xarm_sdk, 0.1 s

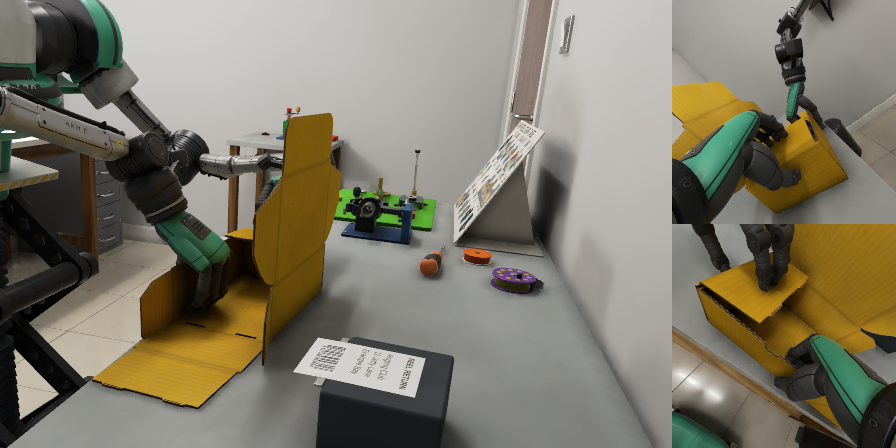R 461 -55 16, -19 12 -97, 98 12 -17, 0, tips 16 39 124, 21 52 123, 4 50 123, -12 48 120, -28 53 109. L 521 73 84, -2 -55 -83, 6 83 -55, 55, tips 16 -13 125, 21 -82 126, 4 -83 125, -12 -80 122, -28 -82 109. Base. Camera 818 -753 344, -21 94 -26, 97 24 8
right.set_servo_cartesian([461.3, -55.4, 15.6, -170.0, -8.2, 95.6])
right.set_gripper_position(0)
right.move_thumb(15.7, 39.4, 123.9)
right.move_index(21.0, 52.1, 123.1)
right.move_middle(3.7, 50.0, 122.5)
right.move_ring(-12.3, 47.6, 120.1)
right.move_little(-27.8, 52.9, 109.3)
left.set_servo_cartesian([521.3, 73.2, 83.8, -146.4, 0.8, 176.7])
left.set_gripper_position(485)
left.move_thumb(16.3, -12.9, 124.8)
left.move_index(21.1, -81.9, 125.5)
left.move_middle(4.1, -83.5, 125.4)
left.move_ring(-12.3, -79.6, 121.8)
left.move_little(-27.7, -81.6, 109.0)
base.move(0.0, 0.0, 0.0)

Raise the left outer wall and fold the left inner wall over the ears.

right.set_servo_cartesian([459.2, -56.9, 3.8, -169.1, -7.9, 95.3])
right.move_thumb(20.5, 74.8, 104.2)
right.move_index(19.8, 38.4, 116.4)
right.move_middle(4.5, 42.8, 120.0)
right.move_ring(-12.1, 46.7, 119.8)
left.set_servo_cartesian([522.8, 71.1, 77.4, -154.0, 0.8, 176.6])
left.set_gripper_position(318)
left.move_thumb(15.3, -18.9, 123.8)
left.move_index(21.1, -77.9, 124.5)
left.move_middle(4.1, -79.4, 124.4)
left.move_ring(-12.3, -76.6, 121.8)
left.move_little(-27.7, -78.6, 109.0)
base.move(0.1, 0.0, 0.0)
